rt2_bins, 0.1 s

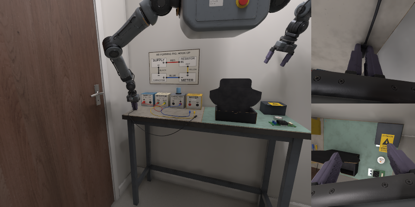R 288 -457 348, 37 20 -91, 1 -98 -21, 94. L 444 486 16, 30 -5 -95, 16 99 0, 11. Base. Camera -731 231 324, 97 7 -22, 7 -100 -3

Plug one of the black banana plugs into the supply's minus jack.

0 128 128 128 128 128 128 0 128 128 134 128 128 128 255 128 128 128
